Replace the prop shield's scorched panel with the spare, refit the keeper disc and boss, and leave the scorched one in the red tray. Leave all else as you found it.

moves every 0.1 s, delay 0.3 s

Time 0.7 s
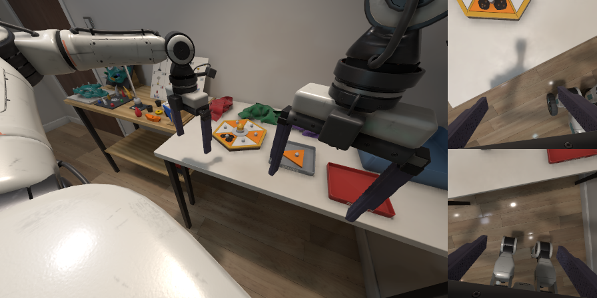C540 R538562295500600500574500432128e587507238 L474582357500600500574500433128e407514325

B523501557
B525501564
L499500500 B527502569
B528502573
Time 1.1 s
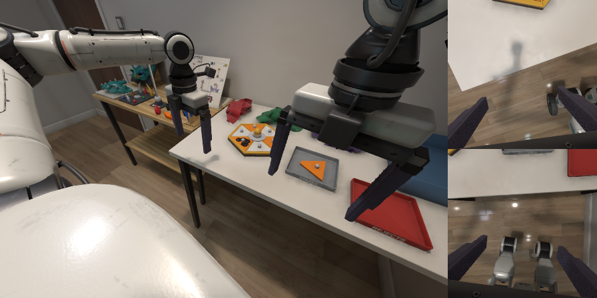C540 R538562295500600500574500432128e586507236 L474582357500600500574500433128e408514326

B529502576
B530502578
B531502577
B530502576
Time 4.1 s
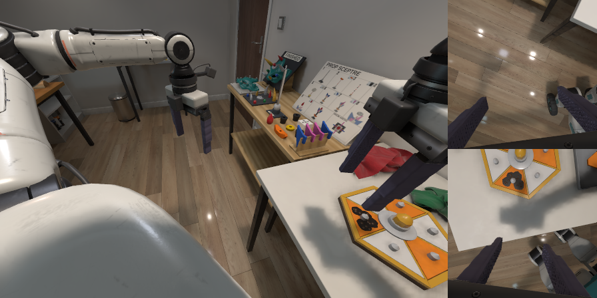C540 R567562297499600500475500403058e596506228 L474582357500600500574500433128e406514325

R539502503500542499500
R539504503500542499500
R539507503500543499500
R538511504500543499500
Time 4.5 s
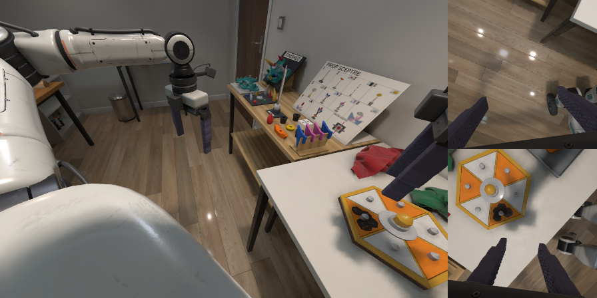C540 R582562299499600500426499433058e598505226 L474582357500600500574500433128e406514325

R536515504500542500500
R534519503500542500500
R531523502500543499500e502508503
R526528502500543499500e502509503
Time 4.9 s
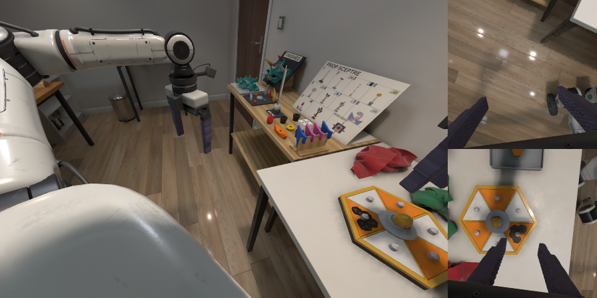C540 R602566300500600499400500501058e599509226 L474582357500600500574500433128e406514325

R521532502500542499500
R515536502500542499500
R510536502500541499500
R506530501500534499500
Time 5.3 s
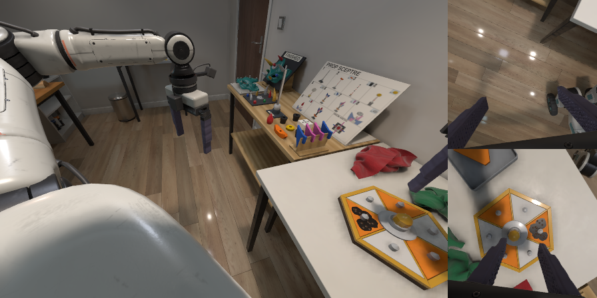C540 R615578301499600499422500562058e600514228 L474582357500600500574500433128e407514325

R502522500501524499500
R500511500501513500500
hold
hold
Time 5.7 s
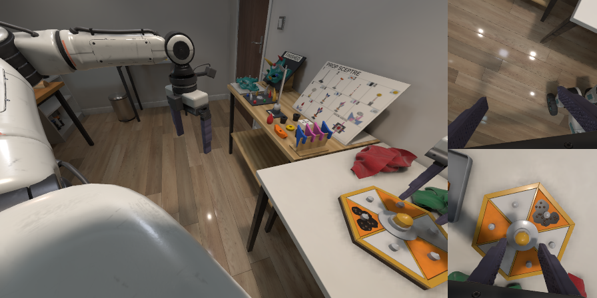C540 R619592302500600499467501594058e602519229 L474582357500600500574500433128e406514325

hold
hold
R501513501
R502526501
R502526500
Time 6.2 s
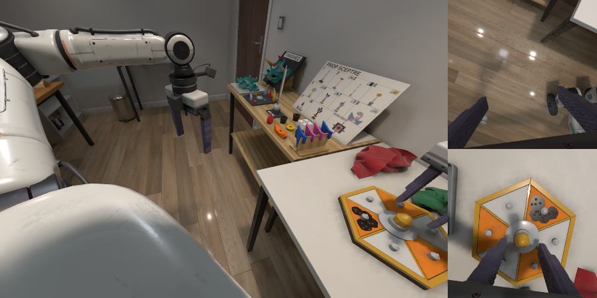C540 R618594302500600500474500596058e602519229 L474582357500600500574500433128e406514325

R501519500
R500512500
R500506500
R500502500
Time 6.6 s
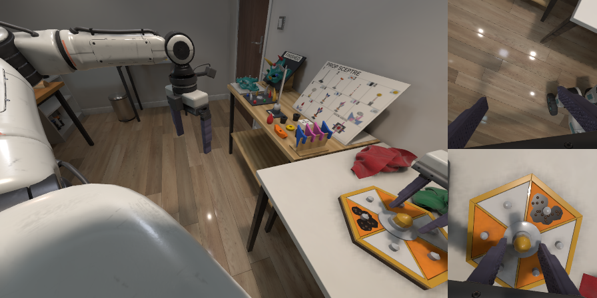C540 R619603302500600500473500596058e603525229 L474582357500600500574500433128e406514325

hold
hold
R500500500500500500460
R500500500500500500460
